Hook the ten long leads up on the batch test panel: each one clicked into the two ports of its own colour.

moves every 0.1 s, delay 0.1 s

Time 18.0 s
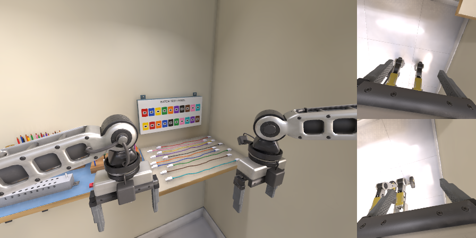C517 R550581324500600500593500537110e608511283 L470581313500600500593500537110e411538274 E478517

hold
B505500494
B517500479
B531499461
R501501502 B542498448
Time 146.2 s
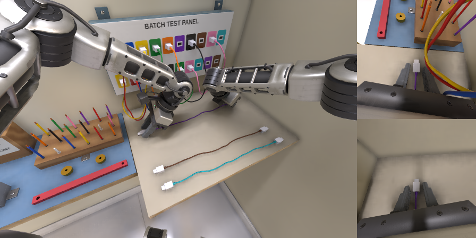C546 R557598370553574541560501420031e571530296 L468598329441579485475500597031e445515314 E509546

R500500500500500500469 L500501500499500500469
hold
hold
L499500499
hold
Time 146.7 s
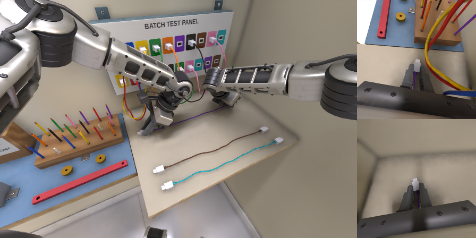C546 R557598370553574541560501420015e571530296 L468598329441579484475500597015e445516314 E509546

hold
hold
R501494500 L500494500
R501486498 L501487498500501501500
R503479491500497499500 L504480492500503500500
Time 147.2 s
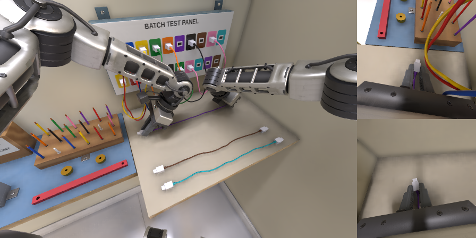C546 R557597369553574541560501420015e571529296 L468597328441579484475500597015e444515314 E509546

R507477482499494499500e525477491 L508477485500506500500
R511478472500490500500e536472485 L514477476500510500500
R513481464500487500500e544473478 L519480468500514500500
R514482458499485500500e547477472 L522481465500517500500
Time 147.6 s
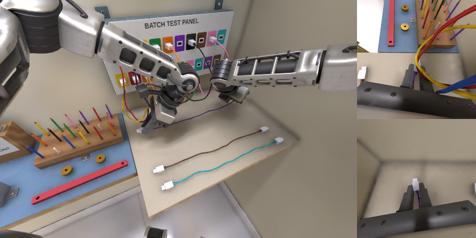C546 R560587362550574545567500426015e581520292 L472588322439579490484500599015e445508312 E509546

R513480457499484500500e546479467 L523481465500518500500
R509474462499485500500e536479468 L523476470500518500500
R504466469499486499500 L523471477500517500500
R499459476498486498500 L521466485500516500500
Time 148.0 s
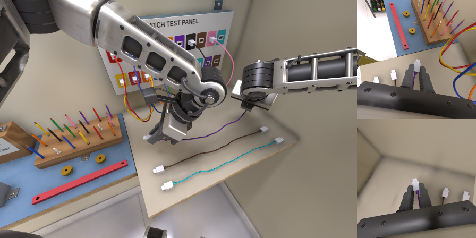C546 R564578345538574555582500443015e599511279 L481579308439579507510499599015e452500309 E509546

R496455483498485498500 L520463491500516500500e512472482
R493452491499485499500 L519460497501516499500e509467478
R492450497499484499500 L518458502501515499500e505466475
R491451504499482500500 L516458508500514499500e500470476
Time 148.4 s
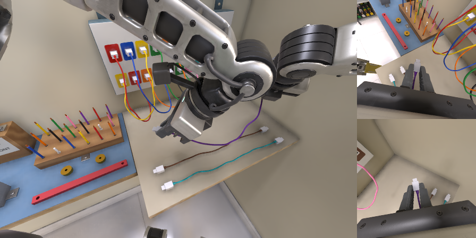C546 R563559338527574561593497462015e607502266 L490563303443579522534498594015e457489301 E509546

R491454511500481501500 L515458512500514499500e498473476
R489458519500481501500 L514459515500513499500e496477478
R487463525500481501500 L513461518500513499500e496483484
R485470531500481501500 L511465522500512500500e497486485
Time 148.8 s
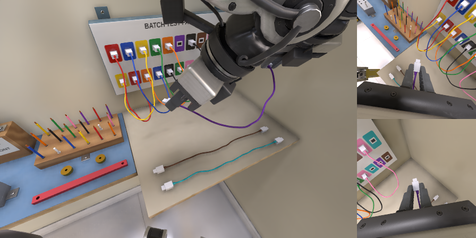C546 R559539342510575566599498488015e609498260 L497545308450580533553498585015e456477291 E509546

R485478536501482501500 L510468524500511501500e499489487
R484486538501482501500 L509473525500511501500e500495494
R483492539500483501500 L508479527500510501500
R483500539500485501500 L506486528500510501500
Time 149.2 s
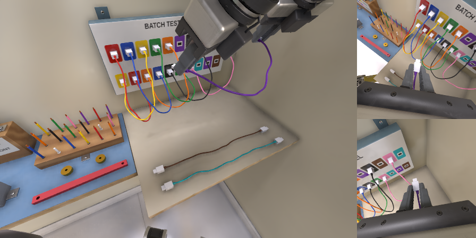C546 R553529356490575566599499515015e605498266 L501531317456580541566498575015e455473287 E509546

R484507537501487500500 L505491528500510501500
R485514533501489500500 L505495528500510501500
R486521529501491500500 L504497528500509501500
R488530522500494500500e487515515 L504500527501509500500
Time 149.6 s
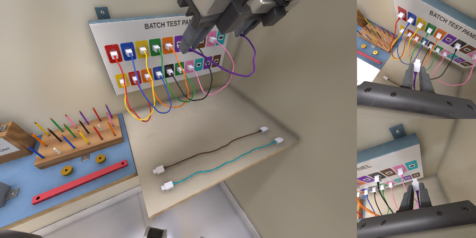C546 R546531372477575562594500535015e596503278 L504526329461580546577500564015e455475289 E509546

R489535514500497500500e492514510 L503502526501509500500
R489537506e496514508 L502503524500508500500
R487537501e498512505 L502504522500507500500
R485532496 L502505520501506500500
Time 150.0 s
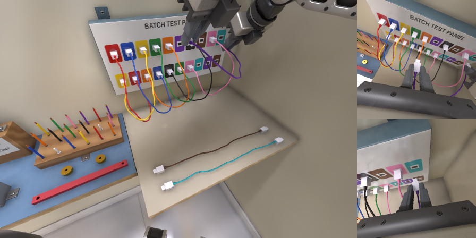C546 R541545379473575561592500540015e592510284 L505527341467579551584500554015e454478293 E509546

R483527493 L501504517501506501500
R485519493 L501503514500505500500
R489514495 L501503510500503500500
L500502505
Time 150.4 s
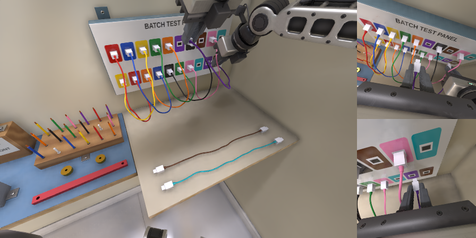C546 R534557377473575561592500540015e591513285 L506528348471579554588500547015e454480295 E509546

R499502499 L500501501500501500500
hold
hold
hold
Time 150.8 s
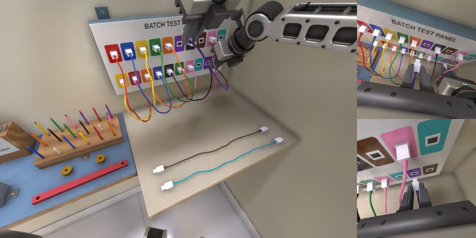C546 R533559376473575561592500540015e591513285 L506529350472579555589500545015e453481296 E509546

R499500505
R497500509
R495500509
R496500508
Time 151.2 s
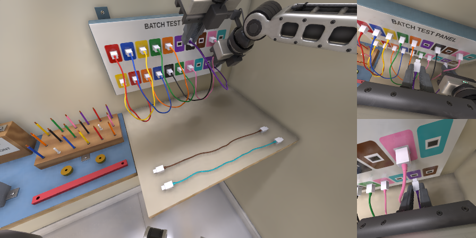C546 R532559378473575561592500540015e589514286 L506529349472579555589500545015e453481296 E509546

R496499510
R495499512
R493499513
R493500514
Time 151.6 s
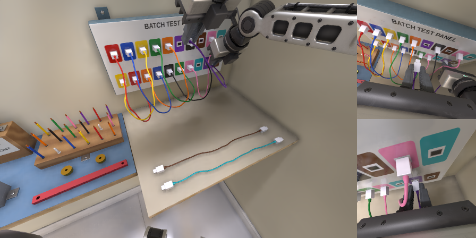C546 R531559382473575560592500540015e585515289 L506529349472579555589500545015e453481296 E509546

R494500512
R494500512503499501500
R494500512 L498502504
R494500511
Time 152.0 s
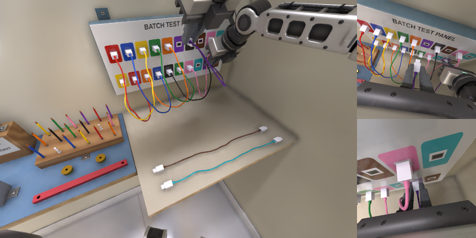C546 R530559383474577559592501540015e583516291 L506529350472579555589500545015e453481297 E509546

R497500505
R500500499 L500502503
R501500498
hold
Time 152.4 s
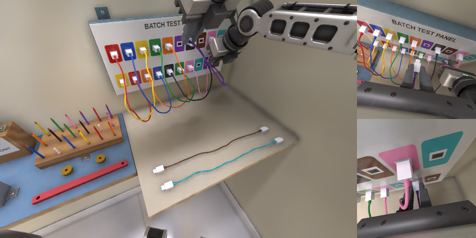C546 R531559382473575560592500540015e585515289 L506529350472579555589500545015e453481296 E509546

hold
hold
R500499498500500500511
Re500495499
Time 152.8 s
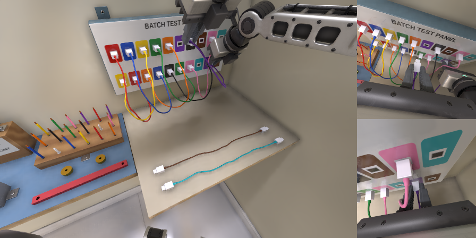C546 R531559382473574561591500541015e586516288 L506529350472579555589500545015e453481296 E509546

hold
hold
R500500499
R502494496 L500500502
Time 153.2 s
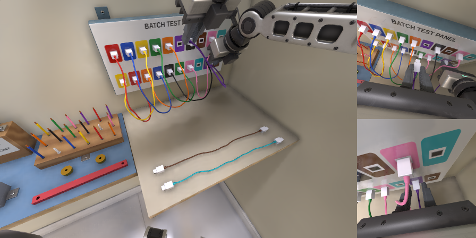C546 R531559381473574561591500541026e586514288 L506529350472579555589500545015e453481296 E509546

R504486491 L500500503
R507477486 L501500505500501500500
R508470482 L501500507
R510467479 L500500509500501500500
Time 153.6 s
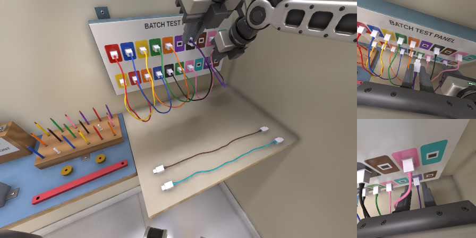C546 R533551377473574561591500540026e589511286 L506529351473579555589500545015e454481296 E509546

R510466478 L500501510500502500500
R510466478e513482483 L500503511
R510468480499500500500e511483484 L500505511500501500500
R510474485 L500507512500501500500
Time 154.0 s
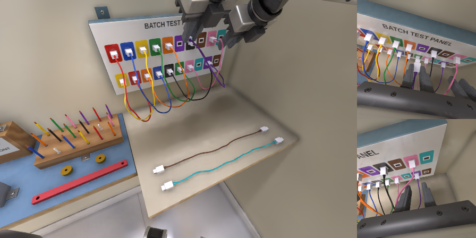C546 R537537367473574561591500540026e596504279 L506530356474579555590500543015e454483298 E509546

R510482489 L499508513
R509488493498500499500 L497512514500501500500
R508492496 L496514513
R506496499 L495513511500501500500
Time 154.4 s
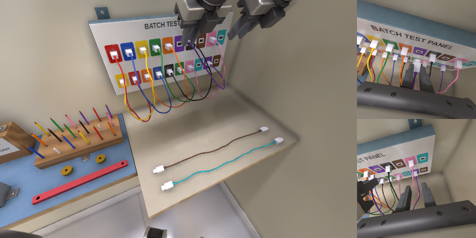C546 R541530363473576560591500540026e599501274 L506534361474579555591500542015e455486300 E509546

R505498500499500500500 L496510508
R503499501 L498505504
hold
hold
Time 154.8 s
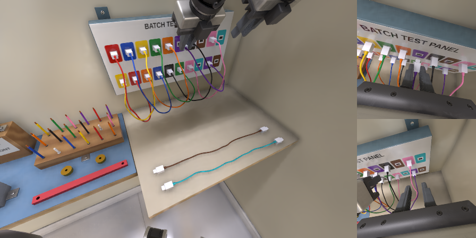C546 R543529363473576559591501540026e600501274 L504538364475579556591500541015e454488302 E509546

hold
L498500504
L496500508501500500500
L496501510
L496500509
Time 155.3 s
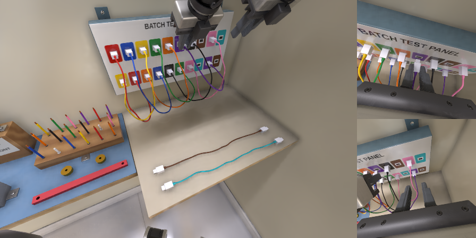C546 R543529363473576559591501541026e600501274 L503538366475579556591500541015e454489302 E509546

L496499510
L494499512
L492499515
L491499517
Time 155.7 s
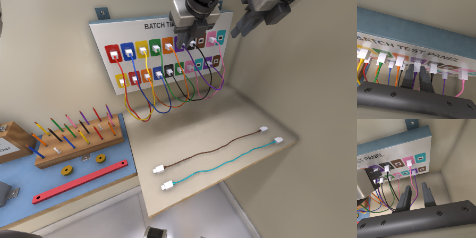C546 R543529363473576559591501541026e599501275 L503538369475580555591501541015e453490304 E509546

L491500517
hold
hold
L494500512
L496500506
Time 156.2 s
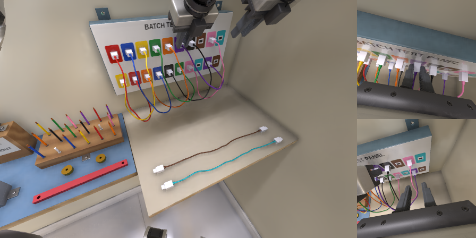C546 R543528363473576559591500541026e599501275 L502538370475580554592501540015e453491304 E509546

L499500500e500494496
L500499498
hold
hold
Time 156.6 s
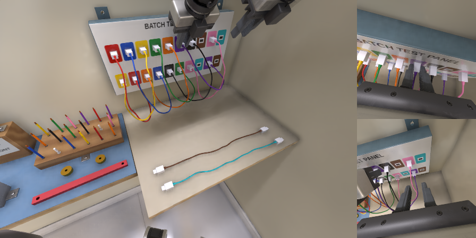C546 R543529363473576559591501541026e599501274 L502538369475579556591500541015e454489302 E509546

L499499499500500500511
hold
hold
hold
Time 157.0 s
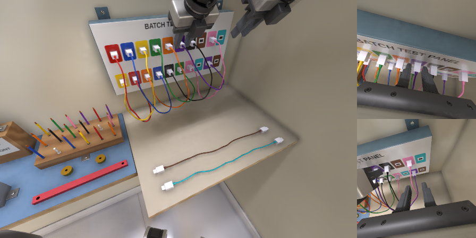C546 R543529363473576559591501541026e600501274 L502538369475579556591500540026e453489303 E509546

R501500499 L501499499
R503500496500503500500 L503495495
R506499493501506500500 L504490490500499500500
R509499489501508500500 L505488482500497500500
R511501486501511500500 L504489475499495500500
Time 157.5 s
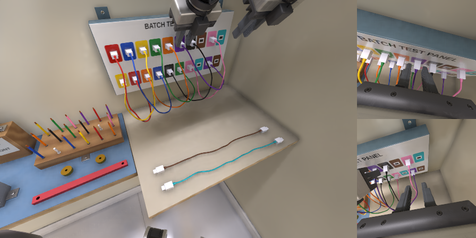C546 R544529361476576560593500537026e601500272 L503536367475579556591500541026e454488301 E509546

R514502484501513500500 L504490469499493500500
R515503482501514500500e509492484 L503492465499491500500
R517505481502516500500e509491483 L502494460499489500500
R518506480502518500500 L501497457498487499500
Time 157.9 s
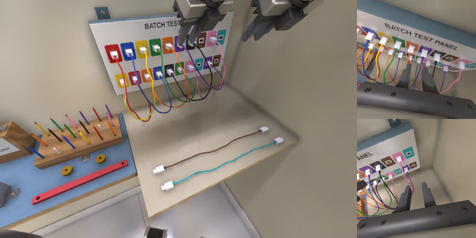C546 R549529355487575565598500519026e605498266 L505531354470579553587500550026e455483298 E509546

R518509479502518500500 L500500455498485499500
R519513479501519500500 L499503454498484499500
R520516479501520500500 L498507454498483499500e506491489
R519519479502520500500 L497511454498482499500
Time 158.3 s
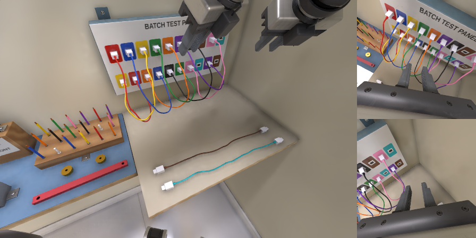C546 R557533346505573568600500493026e608496261 L504531335461581544574500567026e457479293 E509546

R519523480502520499500 L495517455499482499500
R519526481502520499500 L494522457499481498500
R518529482502520499500e498502504 L493527460499480498500
R518532483502520499500e496502507 L493531463499480499500e507501499
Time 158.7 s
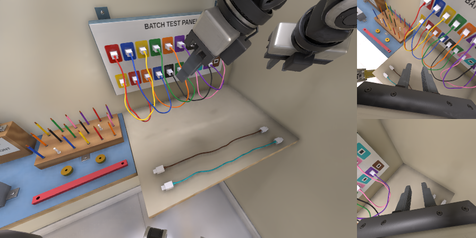C546 R565543337526571566593500464026e610497259 L502538316452582531554500584026e459477291 E509546

R517534484502519499500 L492535466499481500500
R517535485501519499500 L491537468500481500500
R516536486501520498500 L491539471500481500500
R515536486501520498500 L491540474500481501500
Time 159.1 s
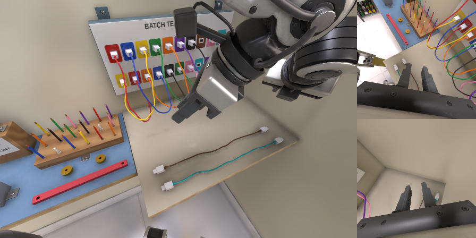C546 R573557330545568558579500439026e608500264 L499552301446583516528500596026e462478291 E509546

R514536487502518498500e490513519 L491540477500482501500e513512507
R513536487502517499500e491514518 L492540479500482501500e513514507
R511534488501516499500 L493539481500483502500e513516508
R510532489500515499500 L494537484500485502500e512519510
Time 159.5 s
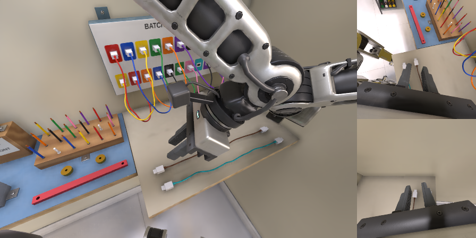C546 R579572324561565545559500420026e604506272 L495570291442582501501500600026e467484294 E509546

R510529490501513499500 L495534487499487502500e506525516
R508526491501510500500 L496530490499488501500e502527518
R506521494500508500500 L497525493500491501500e500526516
R505515495500506500500 L499519496500493501500e498523514
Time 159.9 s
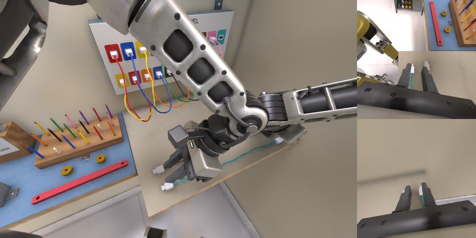C546 R583585320569564533543500410026e602513277 L492584284441580488480500598026e471494300 E509546

R503508497 L500511498e498515509
R501503499500501500500
L500500500500500500500
R499500500
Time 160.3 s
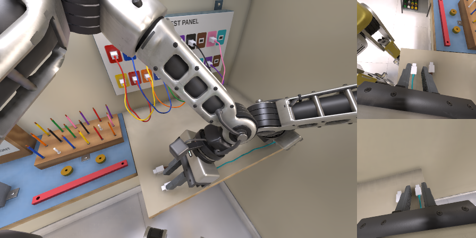C546 R584590318571564529537500407026e601516278 L492590283441579484474500597026e470500304 E509546

hold
hold
R500507500499500502500 L501507499e501510504
R499515501499501503500 L502515498e501520508
R500517501499501502500 L502517499e502519507
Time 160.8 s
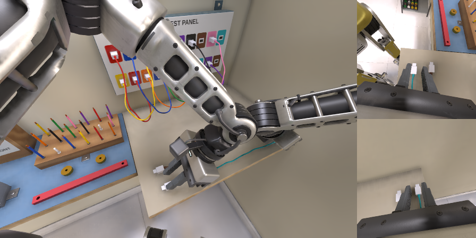C546 R584591318570565528537500407026e601516279 L492591283441579484474500597026e470502305 E509546

R499514500 L501514500
R500510499 L500510499
R500507500 L500507500e499508503
L500503500500499500500e497508504
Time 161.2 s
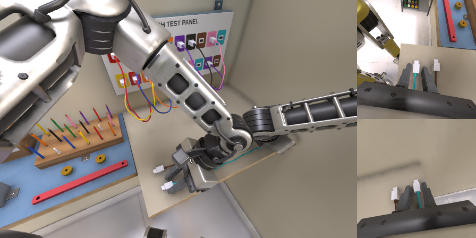C546 R584597318570567527537500407026e601520280 L493597283441579484474500597026e472508306 E509546

hold
hold
hold
R500500500500500501474 L500500500500500500474
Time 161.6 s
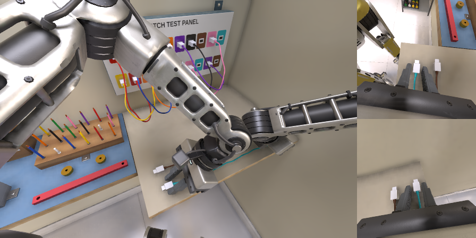C546 R584598319570567527537500407026e601521280 L493598283441579483473500596026e471510308 E509546

hold
R500500500500500500500
hold
hold
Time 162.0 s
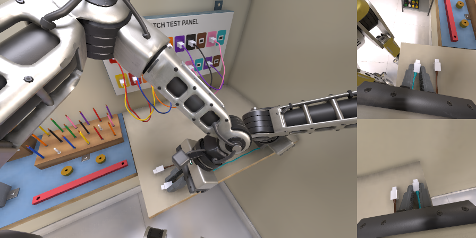C546 R584598319569567527537500407015e601520280 L493598283441579483473500596015e471510307 E509546

hold
R501493500 L500493500500501500500
R501485500500499500500 L501484500
R500478503500497500500 L503476503501504498500
R499474507499495500500 L506470506501507497500
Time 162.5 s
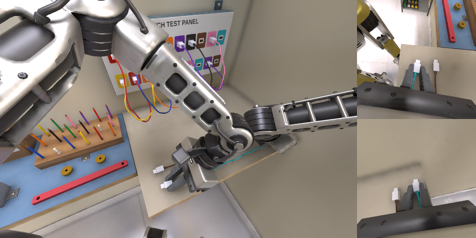C546 R584595319569567528537500407015e602519279 L493595283441579484474500597015e470508307 E509546

R497469511499493500500 L509464511501510497500
R496465513500491501500e505478488 L512461514501512498500
R496463516500488501500e506476485 L515458518502515497500
R496461518499486501500e507479483 L517456521502517497500
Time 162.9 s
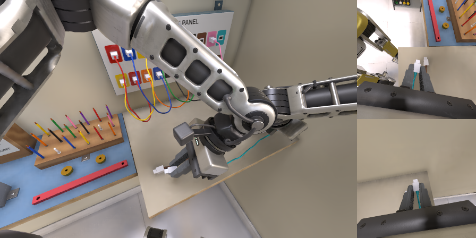C546 R583582323565568534546500411015e604511275 L497580287443582494488499599015e467499304 E509546

R495460519499485501500e508482482 L518456525501518498500
R494460520500484501500e508484482 L518457527501519498500
R493461520500483502500e508486482 L518458529501520498500e500480486
R493463520499482502500e508489483 L518460531501520499500e503476481
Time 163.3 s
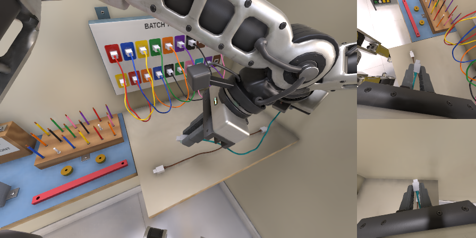C546 R581564331555569547565500424015e607503267 L504561297447584510514498599015e466491300 E509546

R492465520499482502500e506492485 L517462533501520499500e505477479
R492467520498482501500e504494488 L516463536501520500500e503484485
R491470521498482501500e503495491 L515465539501520500500e502494493
R490472521498481501500 L515467542500520501500e503499498
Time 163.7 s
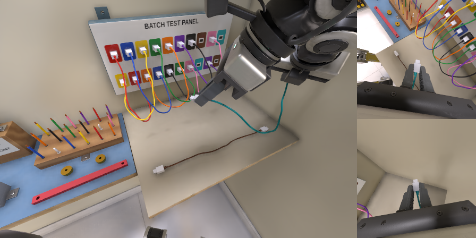C546 R578549339539571558582500443015e610499261 L512544311453585526542496591015e467482293 E509546

R489475521498481501500 L513471546500520502500
R489478521499481501500 L512475548501520503500
R489482522499482501500 L510481549502519503500
R489484522498482500500 L509487550502518503500
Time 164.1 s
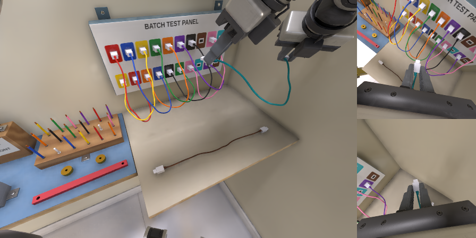C546 R573538349521573565595501468015e610498259 L518531330461584538567497575015e469483293 E509546

R488487521498482500500 L508495550502517503500
R489489520498483500500 L506501549502516503500
R490492520499484500500 L506508545502515502500
R489493520499484499500 L505515542502513502500
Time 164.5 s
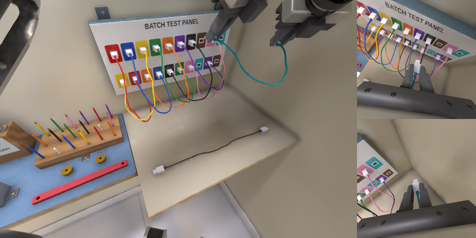C546 R569532358504576565600501494015e608499263 L521528351468581549583499556015e473489295 E509546

R490495519499485499500 L504524537502510501500
R491496518499486500500 L503531532502508501500
R492498517499487500500 L502538524501505501500
R492499516499489499500 L501542517
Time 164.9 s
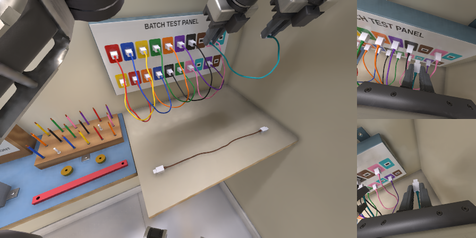C546 R564530366490577563599500516015e604501269 L523537367474579555590500543015e475497300 E509546

R493500514499490499500e488501512 L501541509
R494499512499491500500 L500537504
R496499509500493500500 L500529502
R497501507500495500500 L500520501
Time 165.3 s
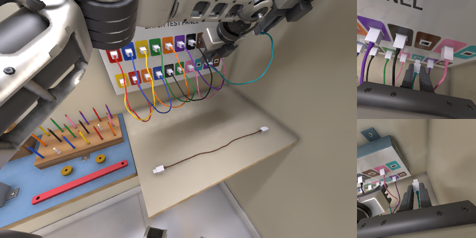C546 R562529372480578560595500531015e600502274 L523554372475579556591500541015e476505304 E509546

L500510500
R499500501
hold
hold
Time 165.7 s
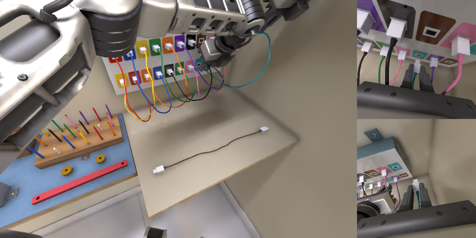C546 R561529374478578559594500535015e598503276 L523559373475579556591500541015e476508305 E509546

hold
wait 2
L498500504500501500500
L496500508501501500500
L496500510501501500500
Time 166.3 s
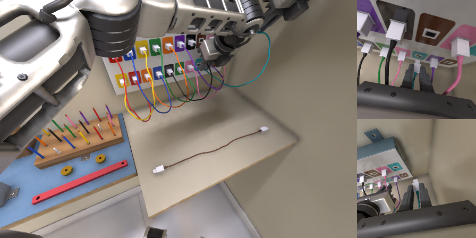C546 R561529374478578559594500535015e598503276 L522559374475579556591500540015e475508305 E509546

L497500509
L496500509
L494499512
L493499515
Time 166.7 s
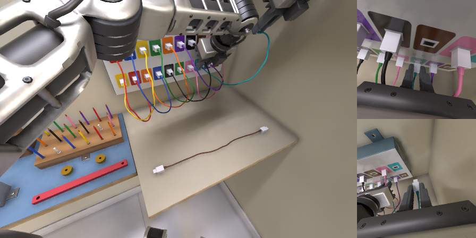C546 R561529374478578559594500535015e598503277 L521559377476579556592500540015e475509306 E509546

L492499517
hold
L493499513
hold
